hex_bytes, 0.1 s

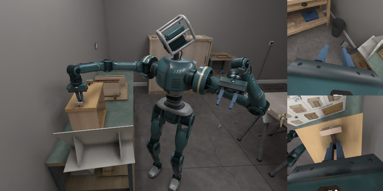R -412 532 882, 1 100 0, -99 1 -11, 9. L 363 377 592, -43 70 -57, -79 1 61, 42. Base. Camera 840, 0 49 87, 100 0 0

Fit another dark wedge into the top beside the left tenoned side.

83F7FA8077E381C800FFF8008008008008008009E5800800800
